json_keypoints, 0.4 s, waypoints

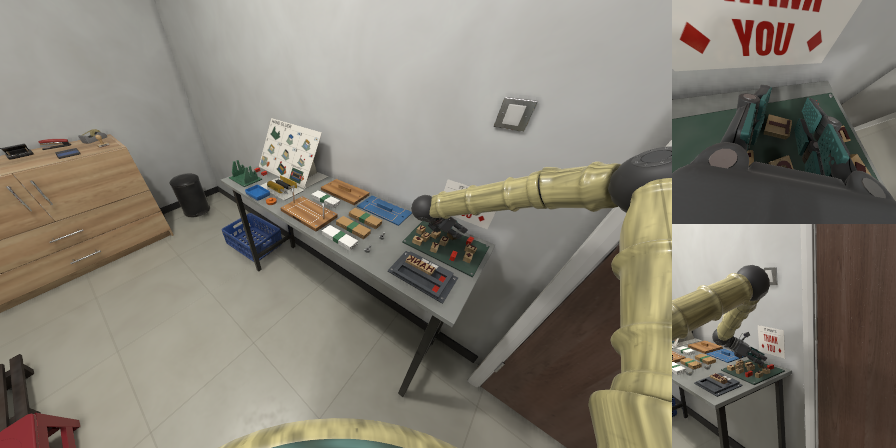R 863 -488 45, 26 -75 -61, -94 -33 0, 43. Base. Camera 137 -3 640, 79 -2 -61, -2 -100 0
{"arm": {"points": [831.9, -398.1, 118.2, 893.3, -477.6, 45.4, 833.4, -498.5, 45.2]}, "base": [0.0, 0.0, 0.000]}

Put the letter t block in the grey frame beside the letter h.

{"arm": {"points": [831.6, -398.6, 117.7, 883.3, -481.4, 44.8, 843.1, -495.4, 44.6]}, "base": [-0.1, 0.0, -0.001]}
